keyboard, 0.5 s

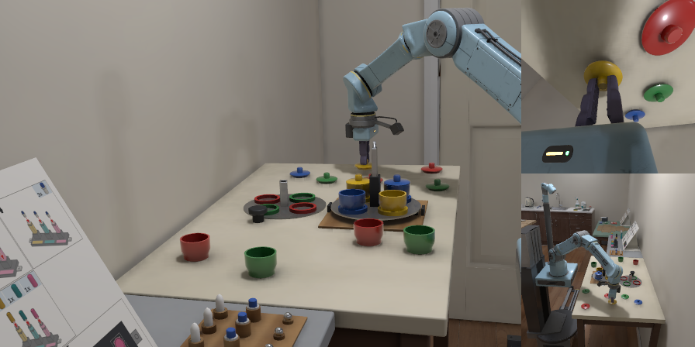R 243 386 1653, 0 100 0, -38 0 -92, 13. Base. Camera 1287, -1 24 97, 100 6 0

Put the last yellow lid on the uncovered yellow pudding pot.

> d13 r36 s108 x13
